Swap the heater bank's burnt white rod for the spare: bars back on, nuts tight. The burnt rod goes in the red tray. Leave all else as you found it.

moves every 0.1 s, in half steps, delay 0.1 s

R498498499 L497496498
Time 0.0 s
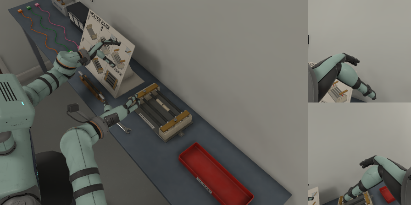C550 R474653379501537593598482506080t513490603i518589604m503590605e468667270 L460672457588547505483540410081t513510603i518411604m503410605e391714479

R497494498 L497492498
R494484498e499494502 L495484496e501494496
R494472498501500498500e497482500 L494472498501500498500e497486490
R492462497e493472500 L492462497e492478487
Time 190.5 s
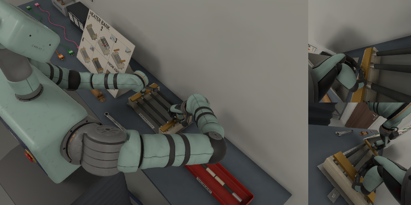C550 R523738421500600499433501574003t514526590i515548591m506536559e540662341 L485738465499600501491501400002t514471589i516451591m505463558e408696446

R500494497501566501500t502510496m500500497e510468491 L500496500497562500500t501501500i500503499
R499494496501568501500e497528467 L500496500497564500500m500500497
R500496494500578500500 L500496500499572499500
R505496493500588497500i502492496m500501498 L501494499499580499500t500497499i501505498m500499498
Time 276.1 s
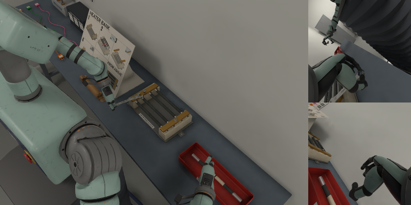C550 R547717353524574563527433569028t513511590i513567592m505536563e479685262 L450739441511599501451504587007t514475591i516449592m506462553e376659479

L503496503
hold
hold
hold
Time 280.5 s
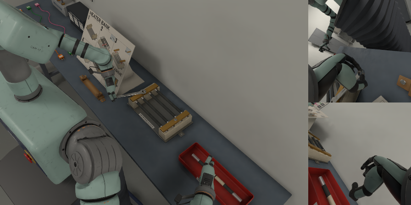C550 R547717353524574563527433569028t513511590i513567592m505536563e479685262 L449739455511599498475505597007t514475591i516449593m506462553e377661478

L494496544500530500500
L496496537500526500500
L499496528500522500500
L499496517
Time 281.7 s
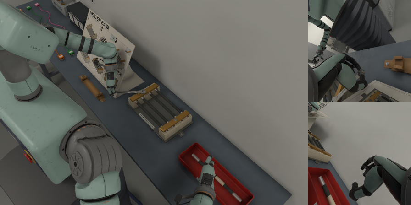C550 R547717353524574563527433569028t513511590i513567592m505536563e479685262 L448739463511599495495505600007t514475591i516449593m506462553e383662478

hold
hold
L497496500
L493496498
L490496498
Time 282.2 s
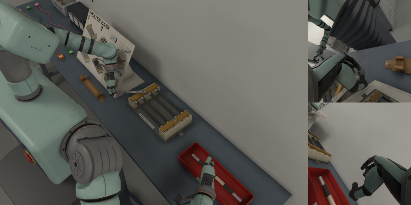C550 R547717353524574563527433569028t513511590i513567592m505536563e479685262 L448739463511599496495505600007t514475591i516449593m506462553e383661478

L489496497
L490498495
L490498495
L489498497
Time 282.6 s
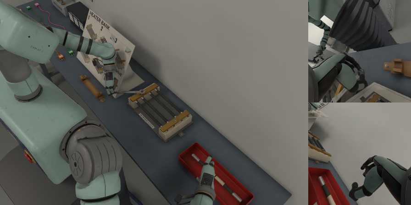C550 R547717353524574563527433569028t513511590i513567592m505536563e479685262 L447739463511599496495505600007t514475591i516449593m506462553e381661478

L490496498e494492503
L490496498e494490503
L489498497
L489498497
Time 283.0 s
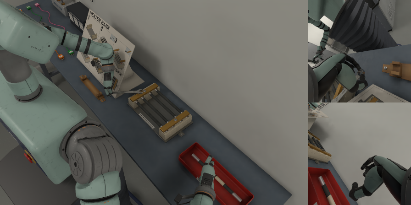C550 R547717353524574563527433569028t513511590i513567592m505536563e479685262 L445738462511599496495505600007t515475591i516449593m506462553e379660478

hold
hold
hold
L501496477500488500500
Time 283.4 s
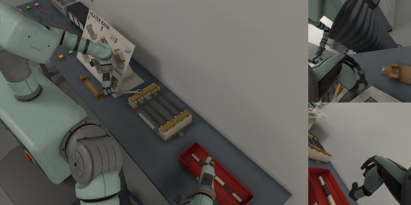C550 R547717353524574563527433569028t513511590i513567592m505536563e479685262 L444739462511599496495505600007t515475591i516449593m506462553e379660478

L503498453500474500500
L507498439500464500500
L514496433501458499500
L521496434501454499500
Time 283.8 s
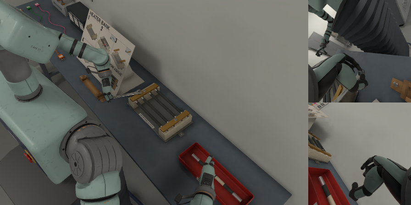C550 R547717353524574563527433569028t513511590i513567592m505536563e479685262 L446739450511599499470504595007t515475591i515449593m506462553e374660478

L528496436500454500500
L534496439499454499500
L538496441499454499500
L543496444499454499500
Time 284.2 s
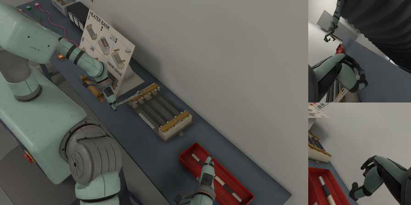C550 R547717353524574563527433569028t513511590i513567592m505536563e479685262 L453739437510599503438504578007t516475591i515449593m506462553e378660479

L547496448500456497500
L548496455500458497500
L547496465501460499500
L536496483501470499500
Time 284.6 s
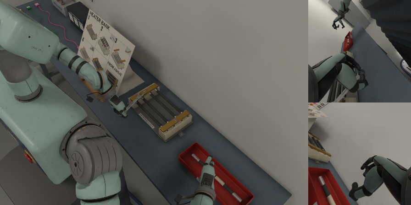C550 R547717353524574563527433569028t513511590i513567592m505536563e479685262 L463739427509599505419504558007t516475591i515449593m506462553e380669475

L523496498501482499500
hold
hold
L499498501
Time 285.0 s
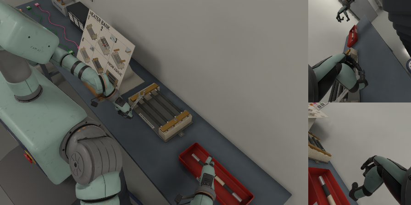C550 R547717353524574563527433569028t513511590i513567592m505536563e479685262 L467738426508599507412504548007t516475591i515449593m506462553e382677471

hold
hold
L497498500501506499500
L499498499500510500500
L500498500500508500500
